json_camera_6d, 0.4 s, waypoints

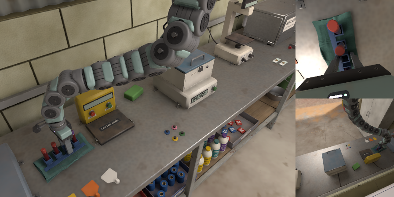R -369 223 1026, 0 77 64, -73 -44 53, 44. Base. Camera 855, 0 -77 -64
{"arm": {"position": [-0.369, 0.223, 1.026], "rotation": [-0.688, 0.464, -0.557, -0.725, -0.439, 0.530], "gripper": 0.044}, "base": [0.000, 0.000, 0.000]}

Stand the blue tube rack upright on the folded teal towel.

{"arm": {"position": [-0.369, 0.223, 1.025], "rotation": [-0.694, 0.462, -0.552, -0.720, -0.440, 0.536], "gripper": 0.052}, "base": [0.000, 0.000, 0.000]}
